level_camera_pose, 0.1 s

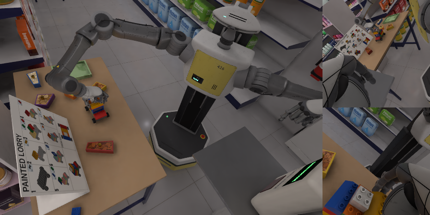R -229 758 595, 0 100 0, 81 0 59, 57, tips 13 14 134, 26 87 135, 7 88 134, -11 47 60. L 624 490 396, 0 100 0, 100 0 -9, 55, tips 11 -2 134, 16 -100 136, 7 -47 80, -11 -44 71. Base. Camera 867, 13 77 62, 99 -16 0
R443690399500600500581500559057t500500500i500500500m500500500r500500500 L656622349500600500600500491055t500500500i500500500m500500500r500500500 B500500500

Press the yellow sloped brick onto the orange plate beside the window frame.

R442692399499600501581500559042t503538491i498481497m499482497 L656622349501600500600499491055t500499500r500500499
